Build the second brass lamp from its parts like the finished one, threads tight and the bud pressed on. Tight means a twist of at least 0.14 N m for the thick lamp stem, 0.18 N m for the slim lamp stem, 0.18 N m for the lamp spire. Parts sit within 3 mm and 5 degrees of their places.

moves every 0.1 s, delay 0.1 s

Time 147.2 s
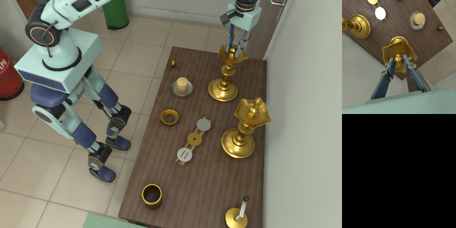C558 R561670431500600500432500573028e474594426

R499501499500529500500e501499500
R499501500500509501500
hold
hold
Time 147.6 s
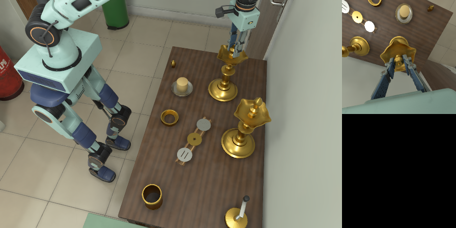C558 R561670431500600500463500593028e474593427

R499501500500477500516
R499501500500455500500
R500501499500448500500
R500500500499447500500
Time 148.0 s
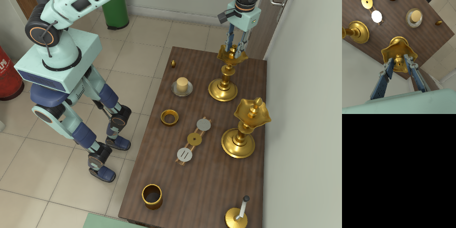C558 R561671431500600500421500561045e474593425

R500499500499447500500
R500499500500447500500
R500500500500447500500
R500500500500448500500
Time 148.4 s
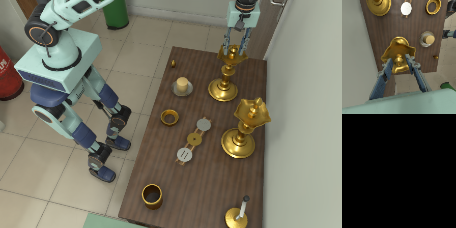C558 R561671431500600500400500494044e474594423

R500500500499448500500
R501500499499448500500
R500500500500446500500
R500500500500447500500e500502489
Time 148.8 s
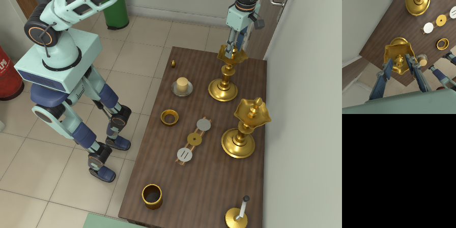C558 R561671431500600500435500424044e474594420

R500500500500448500500
R500500500500448500500
R500500500499447499500
R500500500499447499500
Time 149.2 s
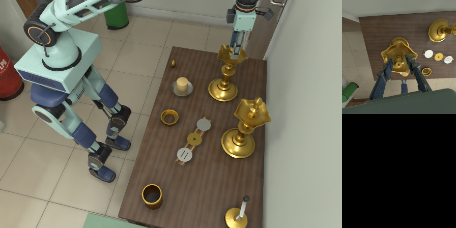C558 R561671431500600500511500401044e474595416

R500500500500448500500
R500501500500448500500
R500500500499447500500
R500500499499448500500
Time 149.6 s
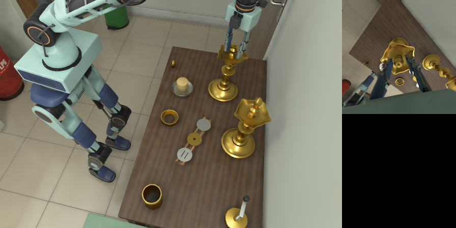C558 R561671431500600500585500448044e475597413

R500500500500448500500
R500500500500448500500e500506492
R500500500499447499500
R500500499499448499500
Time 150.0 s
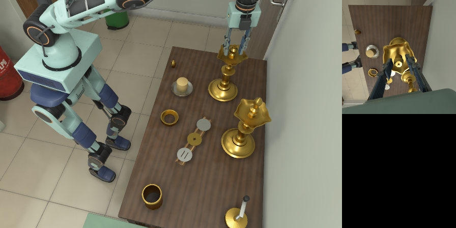C558 R561671431500600500599500516044e475598411

R500500500500448500500
R500500500500449500500
R500500500500457500500
R500500500500469500477
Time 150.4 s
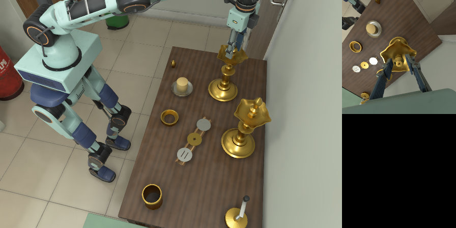C558 R561671431500600500554500584044e476600409

hold
R501500501500503500500
R500500501500524500500
R500500500500542500500
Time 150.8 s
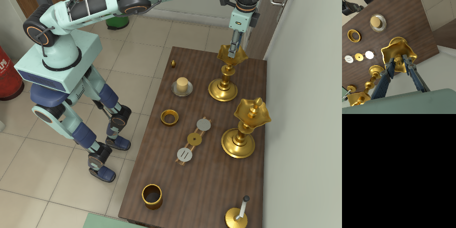C558 R561671431500600500556500583028e476600409

R500500500500550500500e499497502
R500500500500551500493
R500500501501551500500
R501500501501551500504
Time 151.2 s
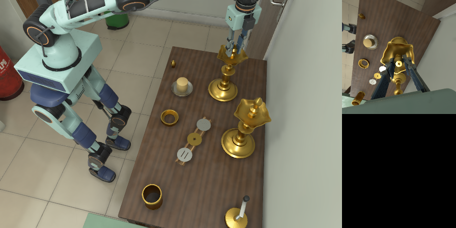C558 R561671430500600500596500529028e475599410

R501500501501551500500
R501500501501551500500
R502500501501550501500
R502500501501550501500
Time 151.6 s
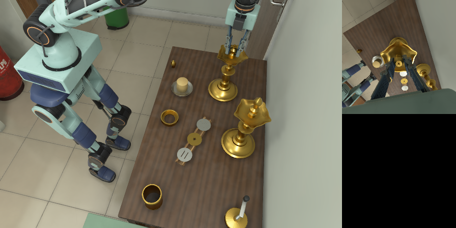C558 R561671430500600500589500454028e474597412

R502500501501550500500
R503500501501550500500
R503500501501551500500e501501504
R503500500501550500500
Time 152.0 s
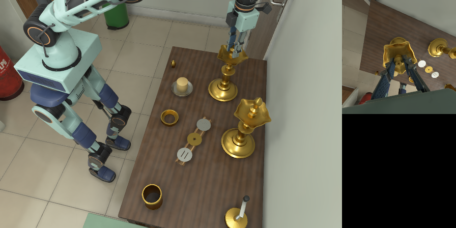C558 R560671431500600499522500403028e474596416

R503500500501551500500
R503500500501552500500
R503500500501550499500
R503500499501551499500
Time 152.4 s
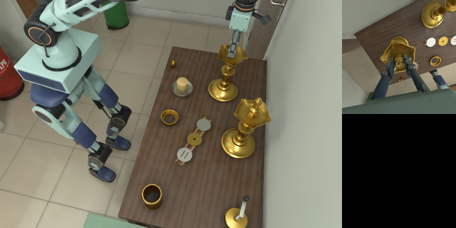C558 R560671431499600500455499411028e474595418

R503500499501551499500
R503500499500552499500
R503500499500550499500
R502500498500550499500
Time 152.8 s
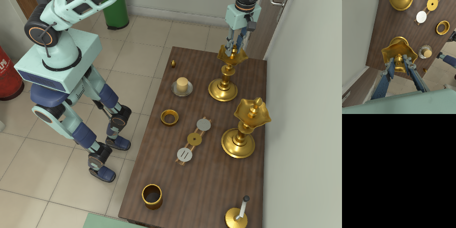C558 R561671431499600500405499468028e474595422

R502500498500550500500
R502501498500551500500
R501501499500551500500e499499503
R501501499500551500500
